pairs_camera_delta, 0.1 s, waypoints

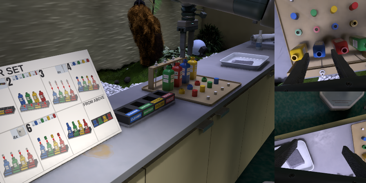R 665 -372 1574, 0 95 32, -86 16 -49, 128. L 244 -186 1496, 0 95 31, -61 25 -75, 62. Base. Camera 458, 1 -95 -32

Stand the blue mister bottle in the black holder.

R: position x=+0 y=+0 z=-1 | L: position x=-1 y=+2 z=+8 rotation rx=+0.6 ry=-0.4 rz=+0.2 | base forward=+1 left=+0 turn_left=+0.0
